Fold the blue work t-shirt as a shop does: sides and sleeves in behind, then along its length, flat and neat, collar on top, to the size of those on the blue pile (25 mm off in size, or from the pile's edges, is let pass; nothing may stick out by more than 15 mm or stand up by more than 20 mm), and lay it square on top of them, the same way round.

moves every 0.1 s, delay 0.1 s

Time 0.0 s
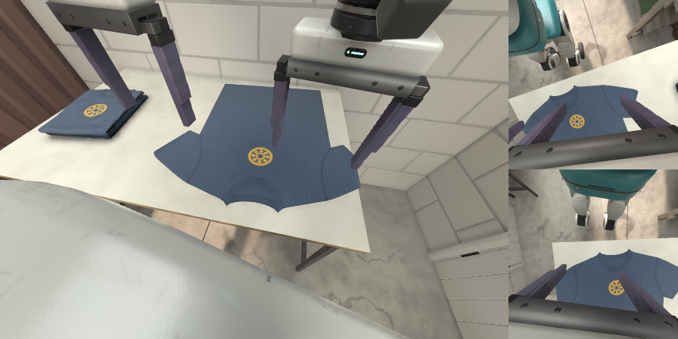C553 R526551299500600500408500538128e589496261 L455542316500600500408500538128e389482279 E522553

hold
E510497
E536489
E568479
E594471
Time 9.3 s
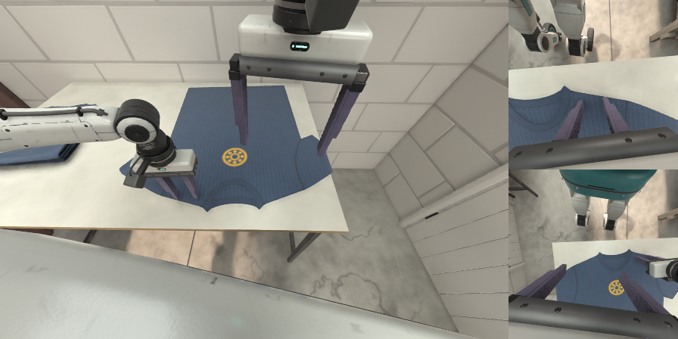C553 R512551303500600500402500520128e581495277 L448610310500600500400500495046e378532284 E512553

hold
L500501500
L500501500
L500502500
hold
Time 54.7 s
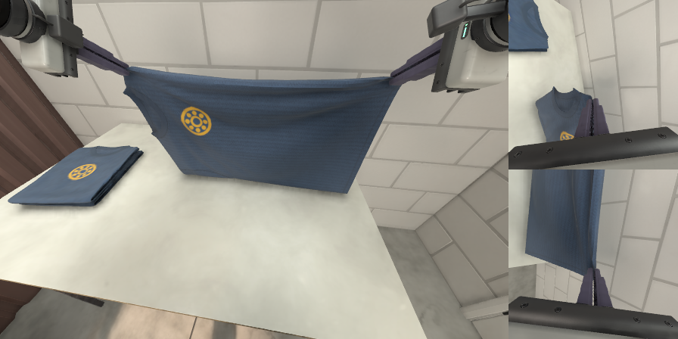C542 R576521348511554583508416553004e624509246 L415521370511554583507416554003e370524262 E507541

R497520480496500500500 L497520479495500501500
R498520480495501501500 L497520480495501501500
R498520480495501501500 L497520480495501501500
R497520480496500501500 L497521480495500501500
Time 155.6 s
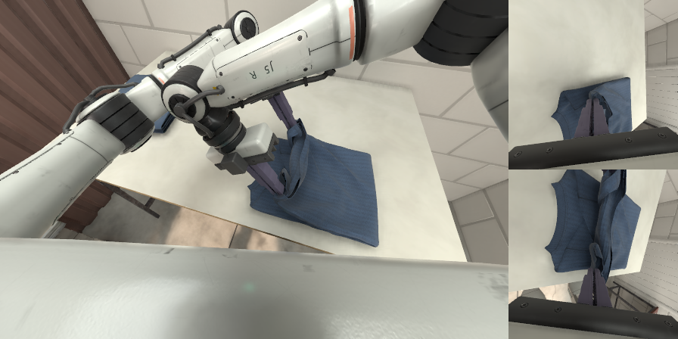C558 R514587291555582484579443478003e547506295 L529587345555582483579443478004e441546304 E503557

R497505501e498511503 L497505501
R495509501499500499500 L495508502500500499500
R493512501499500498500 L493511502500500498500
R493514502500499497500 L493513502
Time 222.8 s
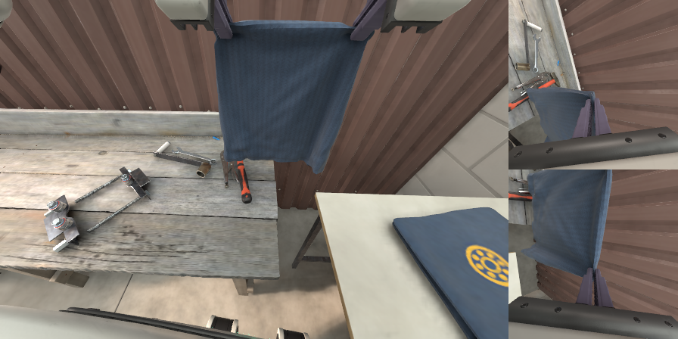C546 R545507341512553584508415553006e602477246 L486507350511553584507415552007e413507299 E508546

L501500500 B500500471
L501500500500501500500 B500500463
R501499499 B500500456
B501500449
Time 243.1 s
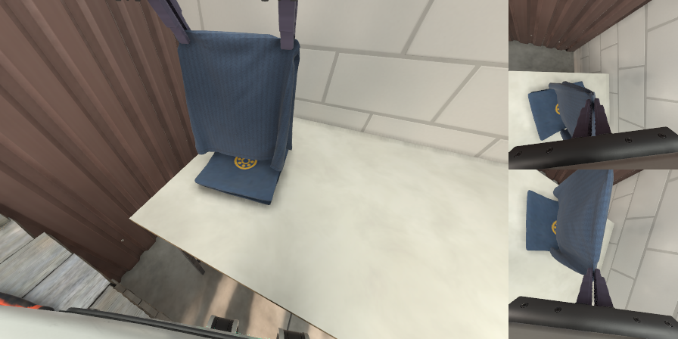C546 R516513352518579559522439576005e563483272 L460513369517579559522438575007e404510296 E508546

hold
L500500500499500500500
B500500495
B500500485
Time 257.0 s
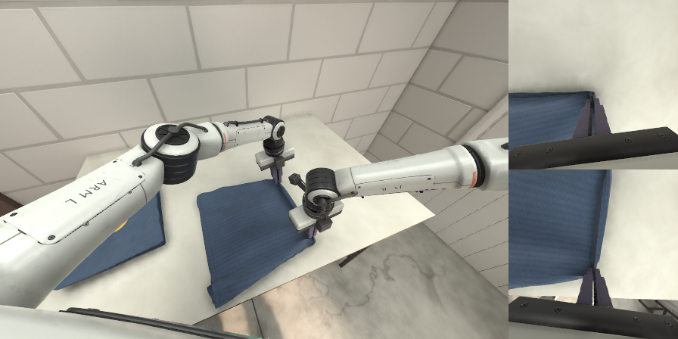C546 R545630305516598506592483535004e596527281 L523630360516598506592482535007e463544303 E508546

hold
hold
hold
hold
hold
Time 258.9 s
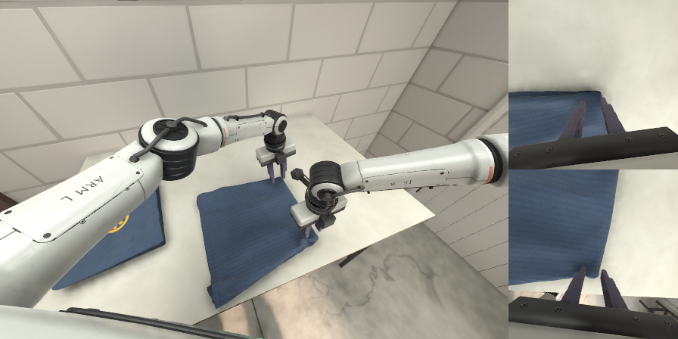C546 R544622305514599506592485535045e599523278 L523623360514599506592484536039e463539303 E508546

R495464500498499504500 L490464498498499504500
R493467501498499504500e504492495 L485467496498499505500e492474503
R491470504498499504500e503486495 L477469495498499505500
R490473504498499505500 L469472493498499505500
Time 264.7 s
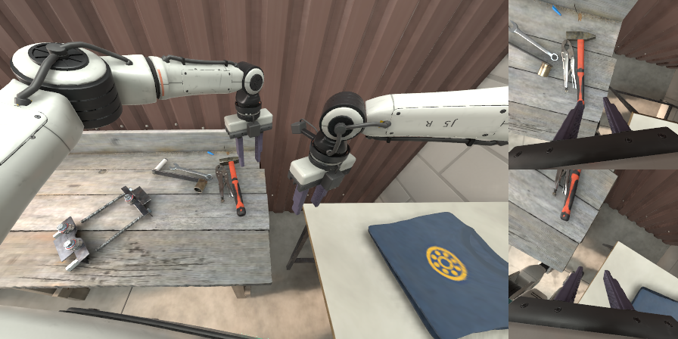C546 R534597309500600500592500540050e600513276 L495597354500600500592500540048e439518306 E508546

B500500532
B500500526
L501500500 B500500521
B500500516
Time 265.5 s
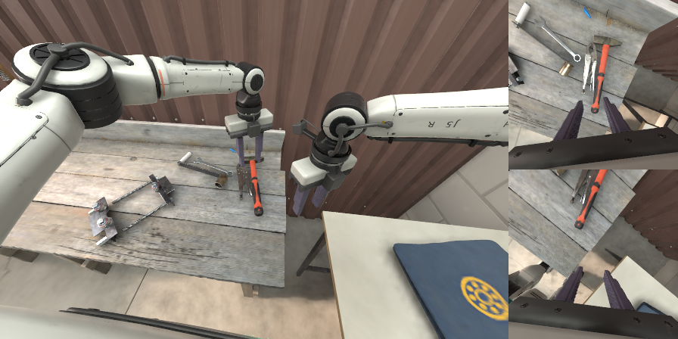C546 R534597309500600500592500540050e600513275 L496597354500600499592500540048e439518306 E508546

L501499499 B469500499
L500497497 B456500500
B447500500
B443500500
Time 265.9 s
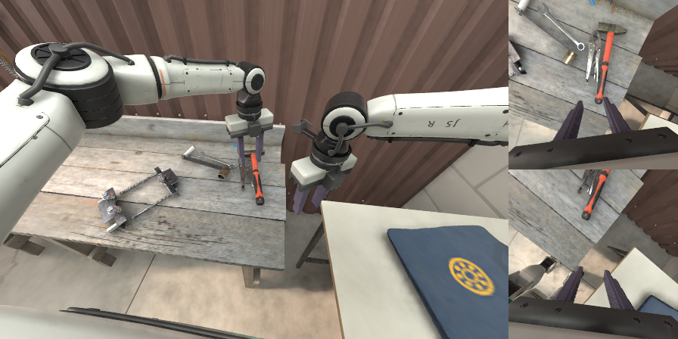C546 R534597309500600500592500540050e600513275 L496597354500600499592500540048e440518306 E508546

B444500500
B450500500
B459500500
R500501502 B472500500
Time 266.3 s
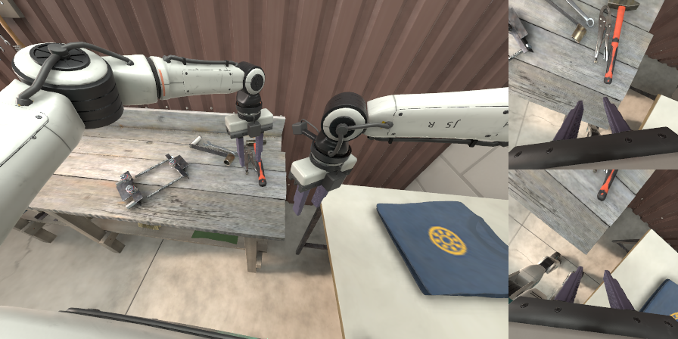C546 R534597309500600500592500540050e600514276 L496597354500600500592500540048e440518307 E508546

B488500500
B499500497
B502500491
B501500484
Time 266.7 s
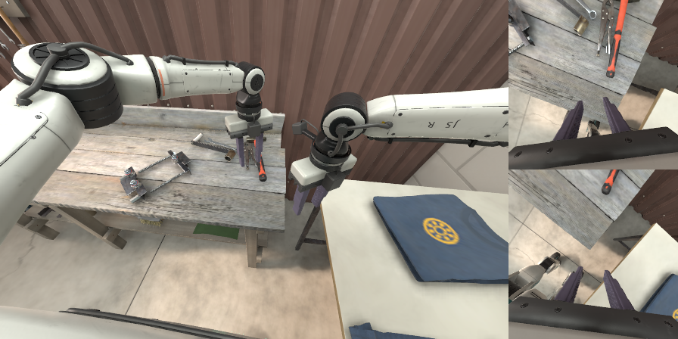C546 R534597309500600500592500540050e600513275 L496597354500600500592500540048e440518306 E508546

L501499498 B500500476
R501499499500501500500 B499500468
L501501500 B499500460
L501500500 B500500454
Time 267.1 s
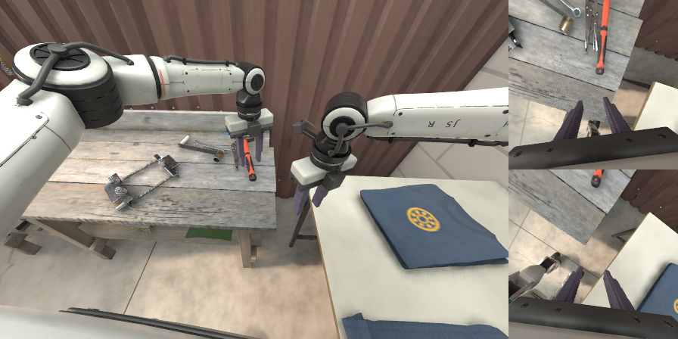C546 R535597309500600500592500539050e600513275 L496597354500600499592500540048e440518306 E508546

B500500448
L501500500 B500500442
B500500437
B500500433
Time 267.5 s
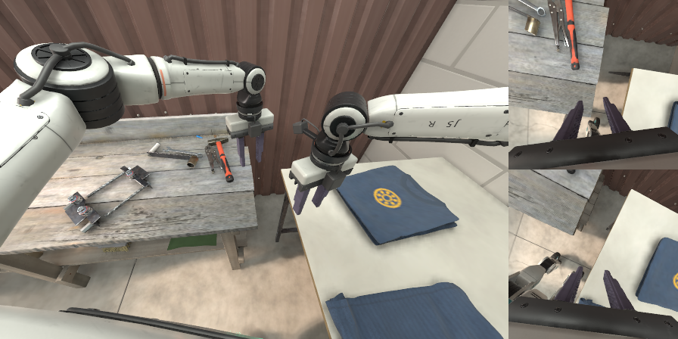C546 R535597309500600500592500539050e600513275 L496597354500600499592500539048e440518306 E508546

B500500428
B500500424
R501500499 B500500422
L501500500 B500500420
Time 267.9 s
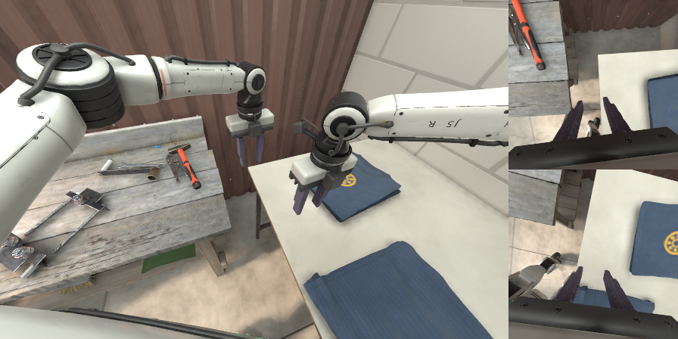C546 R535597309500600500592500539050e600513275 L496597354500600499592501540048e440518306 E508546

B500500418
B500500418
B500500418
B500500418
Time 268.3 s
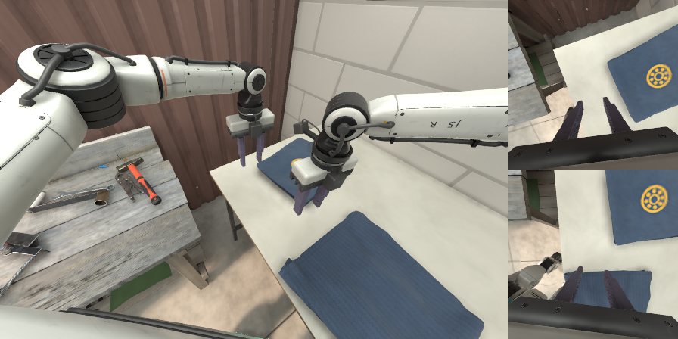C546 R535597309500600500592500539050e598513278 L496597354500600499592501540048e437518304 E508546

B500500420
B500500422
B500500425
B500500429
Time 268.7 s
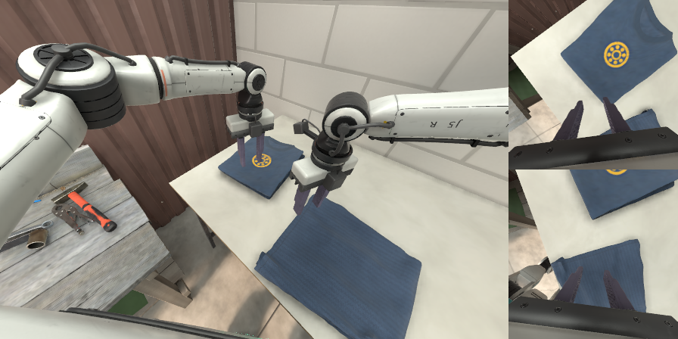C546 R535597309500600500592500539050e601513275 L496597354500600499592501540048e440518306 E508546

B500500433
B500500438
L499500500 B500500443
R499500501 B500500449
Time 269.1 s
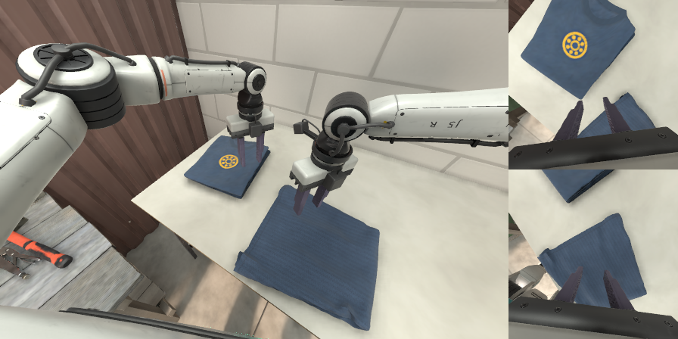C546 R535597309500600500592500539050e600513275 L496597354500600499592501540048e440518306 E508546

B500500455
B500500462
B500500469
L499500500 B500500476
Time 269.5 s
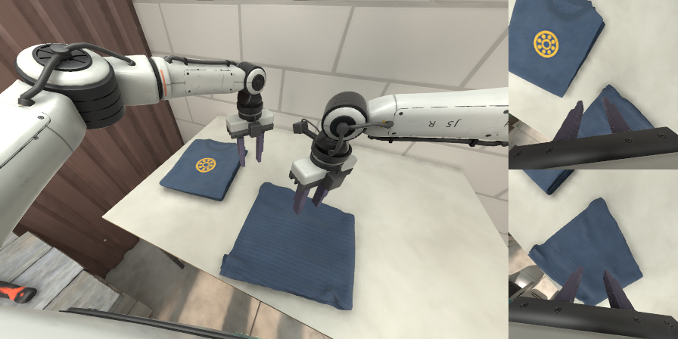C546 R535597309500600500592500539050e600513275 L496597354500600500592501540048e440518306 E508546

B500500484
R499500500 L498500500 B500500492
L499500500
hold
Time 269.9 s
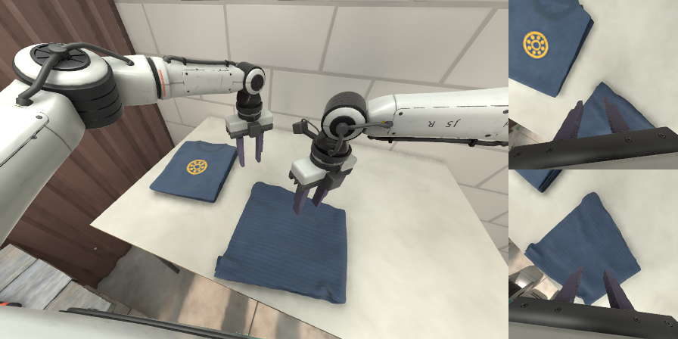C546 R534597309500600500592500539050e600513275 L496597354500600500592500540048e439518306 E508546

hold
hold
hold
R500505500e500505500 L500505500e500505500
R500513500e500513500 L500513500e500513500
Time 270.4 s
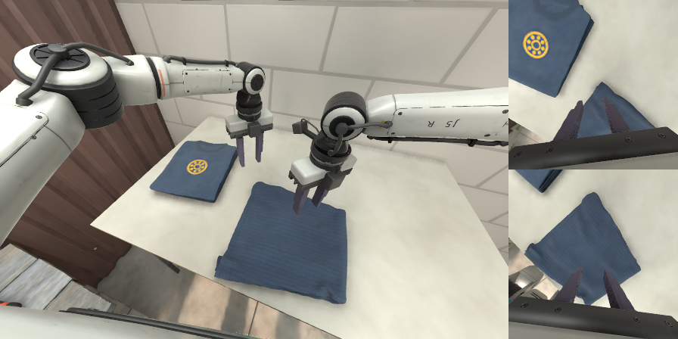C546 R534597309500600500592500539050e600514276 L496597354500600500592500540048e440518306 E508546

R500521500e500520500 L500521500e500520500
R500525500e500523501 L500525500e500523500
R500524500e500523501 L500524500e500523500
R500522500e500521500 L500522500e500522500
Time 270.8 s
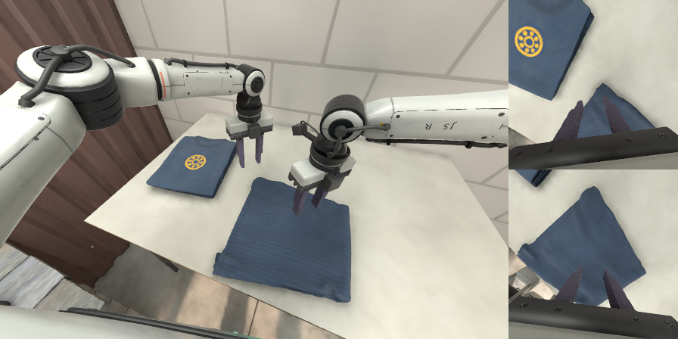C546 R534599309500600500592500539050e600514276 L496599354500600500592500540048e440519306 E508546

R500520500e500521500 L500520500e500521500
R500515500e500518499 L500515500e500518500
R500508500e500510499 L500507500
hold
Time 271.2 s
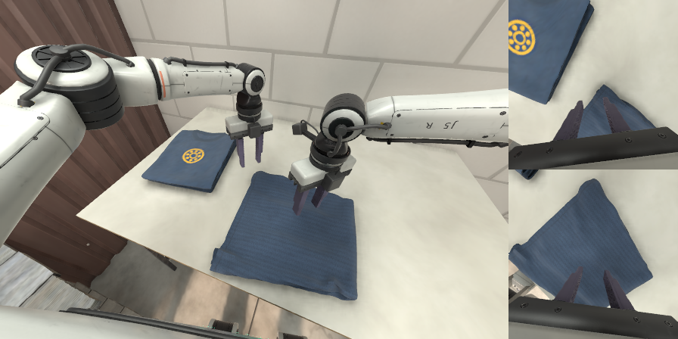C546 R534597309500600500592500539050e600513275 L496597354500600499592500540048e439518306 E508546

R500499500
hold
hold
R492501497500503500500 L500501500500503500500
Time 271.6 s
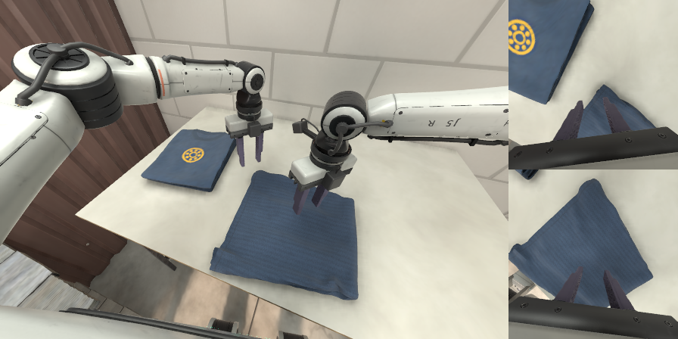C546 R534597309500600500592500539050e600513275 L496597354500600500592500540048e439518306 E508546

R482502493500506500500 L501502500500506500503
R472502489500510500500 L501502500500510500500
R464502486500513500500 L502503500500513500500
R461503484500513500500 L502503500500514500500
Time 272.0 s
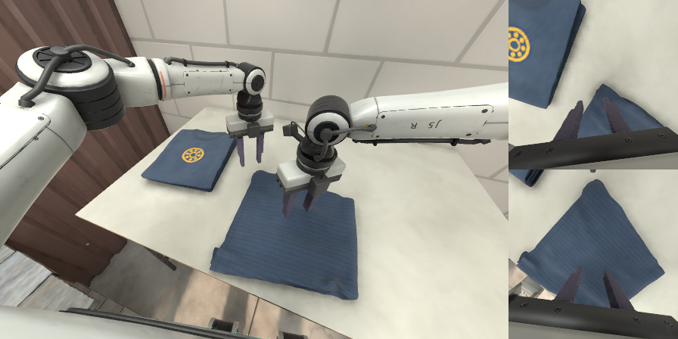C546 R523598304500600500597500525050e592512280 L496598354500600500597500526051e440519306 E508546

R461503484500513500500 L502503500500514500500
R462503485500514500500 L502502500500513500500
R461503485500514501500 L502502500500513500500
R461503485500514501500 L502503500500514500500e502498499
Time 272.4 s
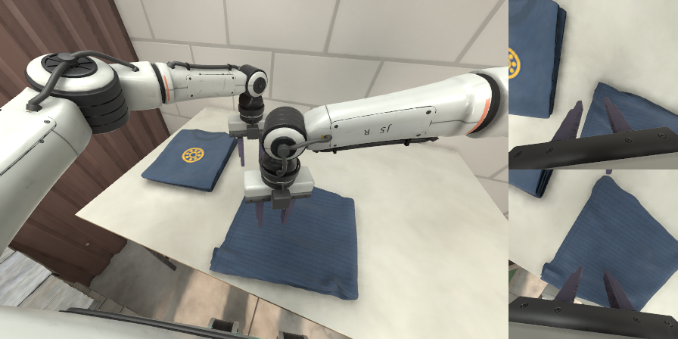C546 R506599298500600500600500505050e577511285 L497599354499600500600501506051e441521307 E508546

R462502484500514500500 L502503500500514500500
R462502484500514500500 L502502500500514500500
R461503485500514501500 L503503500500514499500
R461503486500514501500 L503503500500514499500
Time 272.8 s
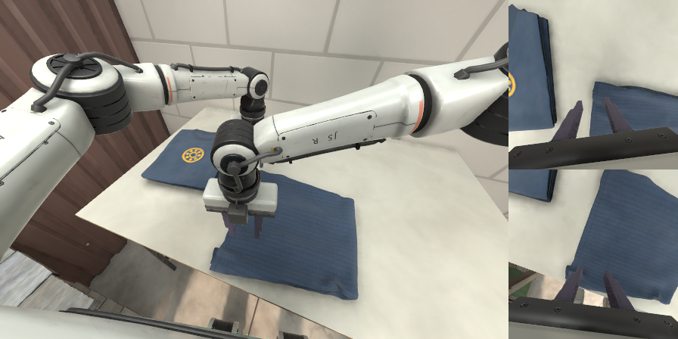C546 R489600291500600500599500483050e561511288 L498600354500600500599500484051e442521307 E508546

R463502485500513500500 L502503500500513500500
R469502487500510500500 L501502500500511500500
R478502492500508501500 L501501500500508500500
R489501496
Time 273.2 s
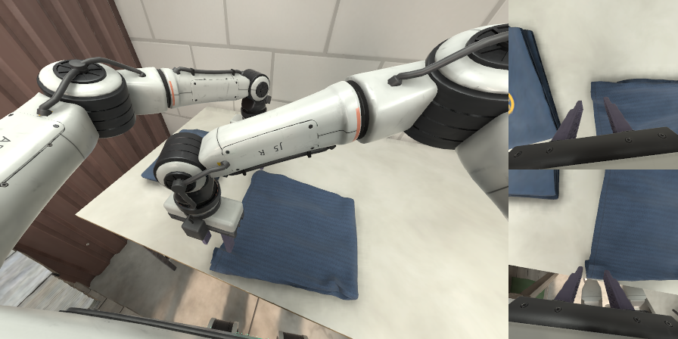C546 R477601286501600500595499469050e549512287 L499601354500600500595500469051e442522307 E508546

hold
hold
hold
R499510500 L500511501
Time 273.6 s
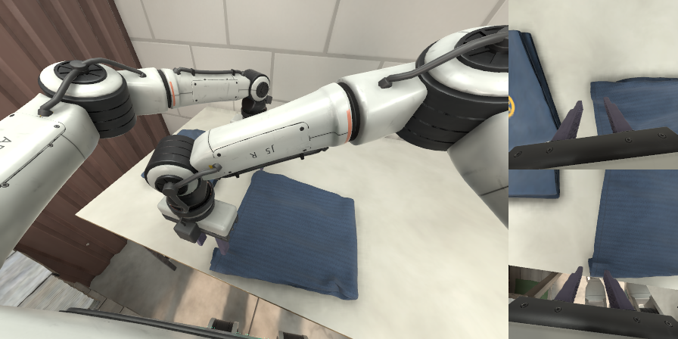C546 R475601285500600500594500467050e547512287 L499601354500600500594500467051e442522307 E508546

R498520498 L499521502501500500500
R498525498e492509501 L499525502
R498524498 L499524502
R498524498 L499524502
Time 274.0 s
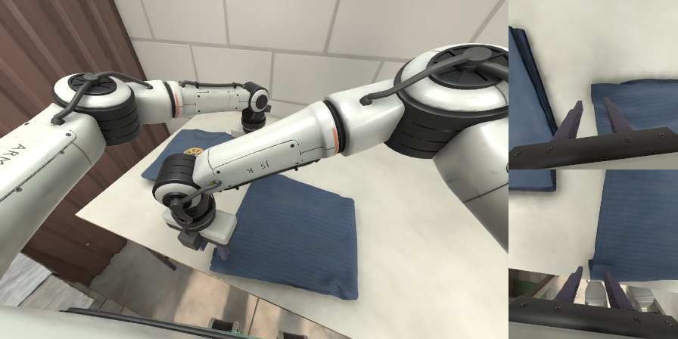C546 R474611284500600500594500467050e544516288 L499611355500600500594500467051e443528307 E508546

R499522498 L499522503e505509500
R499513499 L499514502e503505500
R500504499
hold
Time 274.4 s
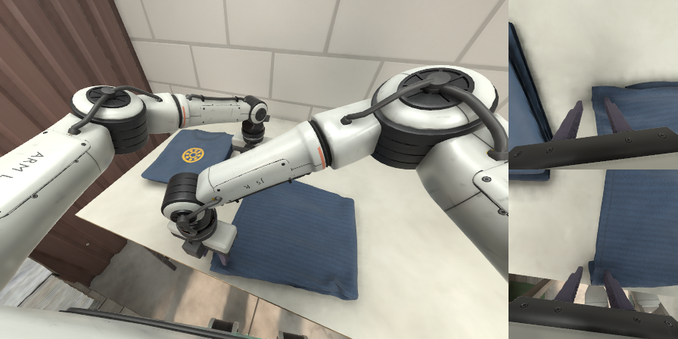C546 R473617284500600500594500467050e542519288 L498617356500600500594500467051e444531307 E508546

hold
hold
R500501500 L500501500
L500502500
R500502500 L500503500
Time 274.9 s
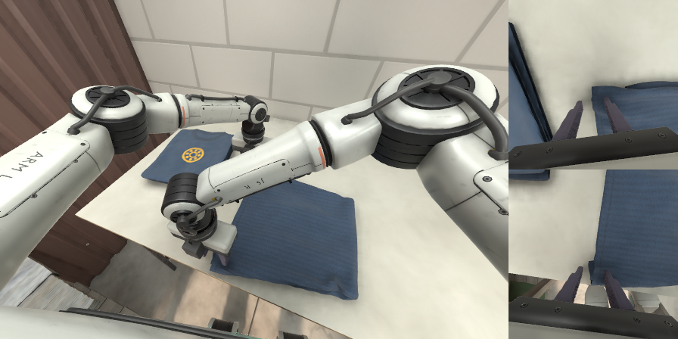C546 R473617284500600500594500467050e542519288 L498617356500600500594500467051e444531307 E508546

hold
R500501500 L500502500
R500501500
L500502500
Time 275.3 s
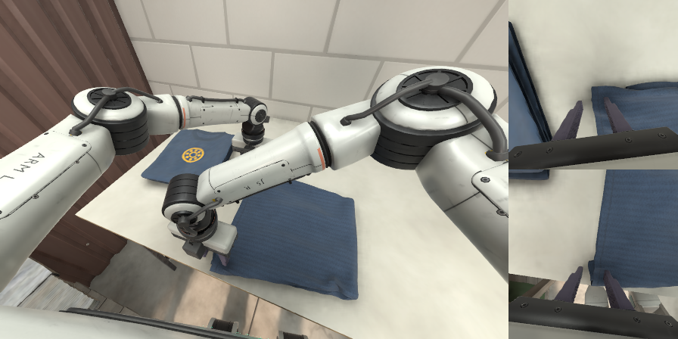C546 R474618284500600500594500467050e542520288 L498618356500600500594500467051e444531307 E508546

R500501500 L500502500
R500502500
L500501500
hold
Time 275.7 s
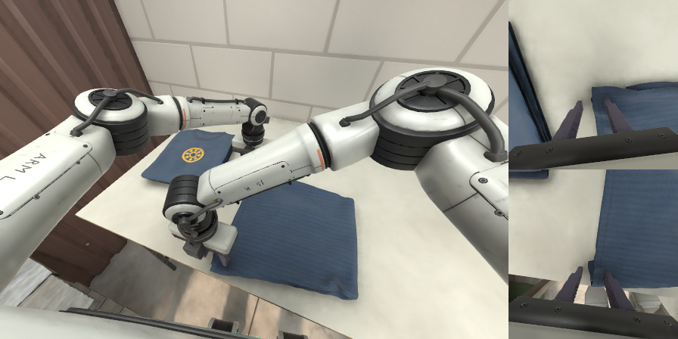C546 R474618284500600500594500467050e542520288 L498619356500600500594500467051e444532307 E508546

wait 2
R500500500500500500494 L501501499500500500493
R502500499 L502501499
R503500499500500500487 L503500499500500500487
R504500499 L504500499
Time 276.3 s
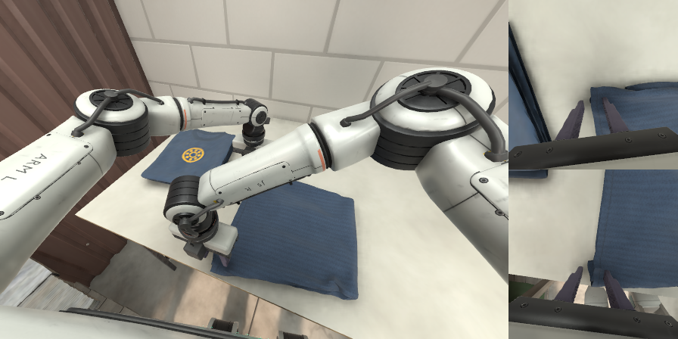C546 R474618283500600500594500467050e543520288 L499619355500600500594500467038e444532307 E508546

R504500499500500500481 L504500499500500500494
R504500499 L504500499
R504501499500500500490 L503500499500500500490
R503502499500500500490 L503501499500500500490
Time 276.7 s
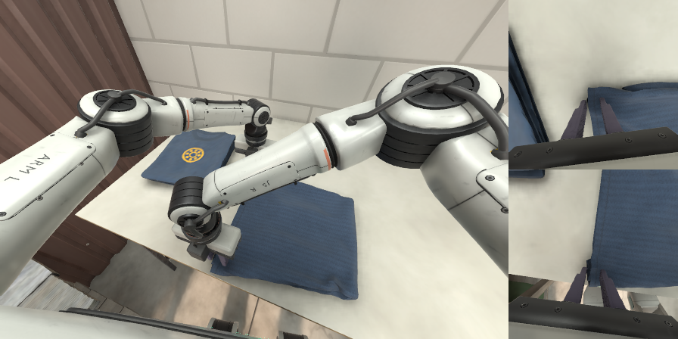C546 R476618283500600500594500467021e544519288 L501619355500600500594500467022e446532307 E508546

R503503499500500500496 L503503499500500500496
R504503499 L503504499
R504503499500500499493 L504503499500500500492
R503502499 L504503498
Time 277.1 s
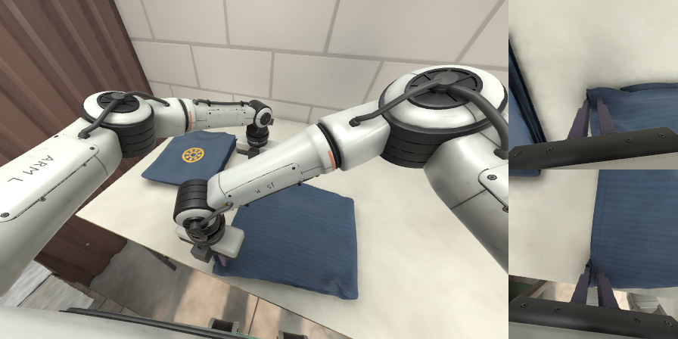C546 R477619282500600500594500467011e545520289 L502619354500600500594500467011e447533307 E508546

R502502499 L503503499
L502503499
R501501500
hold
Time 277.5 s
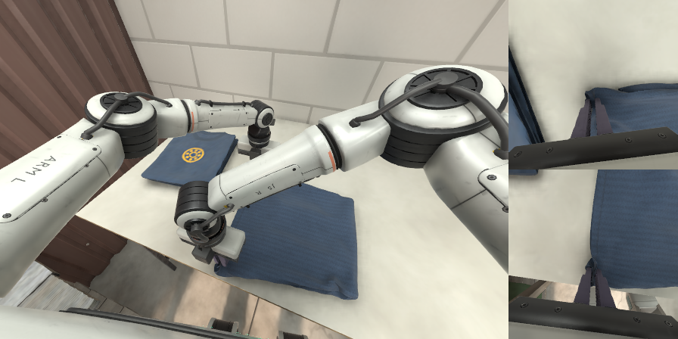C546 R478620282500600500594500467011e545520289 L503619354500600501594500467011e447533307 E508546

hold
R500501500500500500495 L500503499500500500495
R500501500500500500495 L500503499500500500495
R501501500500500500495 L500503499500501500495
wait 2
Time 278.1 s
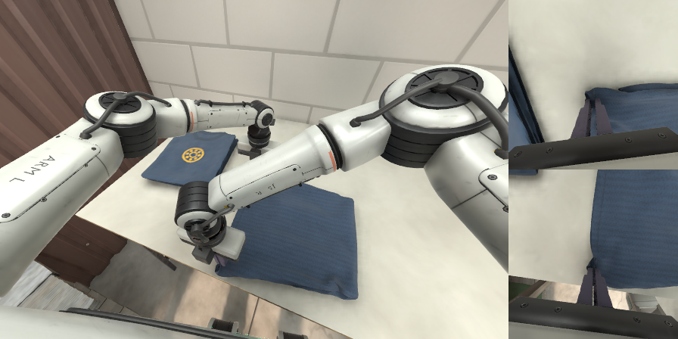C546 R478620282500600500594500467004e545519289 L503619354500600501594500467005e447533307 E508546

hold
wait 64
R501492500 L502495499499500500500
R503482500 L504485498
R506471500499500501500 L507472497
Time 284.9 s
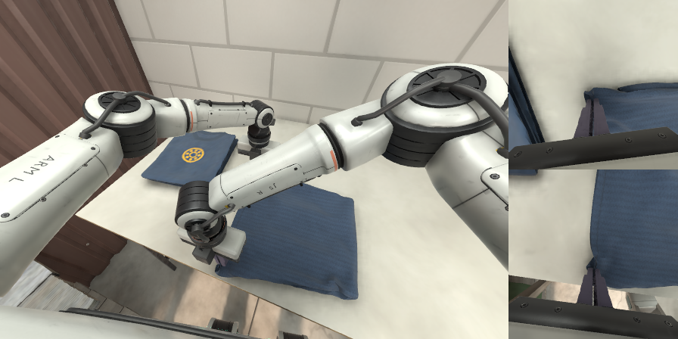C546 R478617282500600500594500467004e547517288 L503618354500600500594500467004e447531307 E508546

R509464497499500500500 L509464495499500500500
R513462496499500499500 L513462493499499499500e505478498
R516464495499500497500 L517464492499499498500
R519466494499500497500 L520465493499500497500
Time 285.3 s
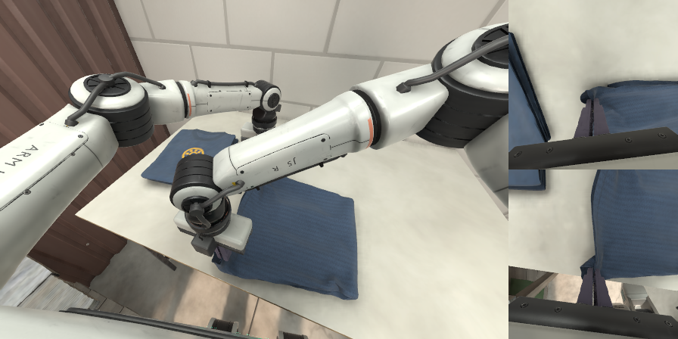C546 R482604281500600499594500467004e553510287 L507604352501600500594499467004e448525306 E508546

R522467492498500496500 L522467493498500497500
R525468491498500496500 L524468492498500497500
R526470491498500495500 L526470492498500496500
R526471491498500493500 L527470492498500494500
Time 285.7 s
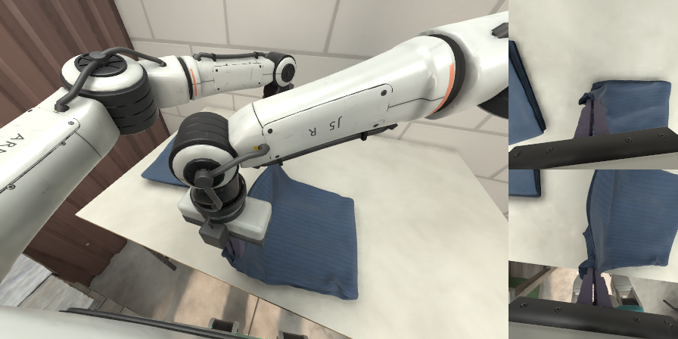C546 R493587277506600497594494467004e563500283 L518588348506600497594493467004e455518304 E508546

R527472490497500492500 L528472490497500492500e510489495
R529474489496500492500 L529474490497500491500
R531475489496500491500 L531475490497500491500
R532477489497500490500 L532477489497500491500
